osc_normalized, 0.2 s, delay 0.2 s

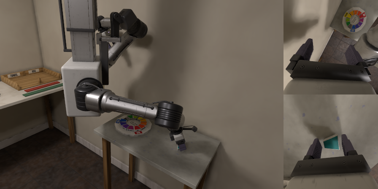R 554 -159 819, 39 -3 -92, -7 -100 0, 59. L 130 374 1297, 50 -4 -87, -39 -90 -18, 94. Base. Camera 181 -1030 1534, 12 91 -41, 99 -11 5

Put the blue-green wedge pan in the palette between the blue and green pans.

[-0.001, 0.001, -0.004, 0.000, 0.000, 0.000, 0.20, 0.000, 0.000, 0.000, 0.000, 0.000, 0.000, -1.00, 0.000, 0.000, 0.000]
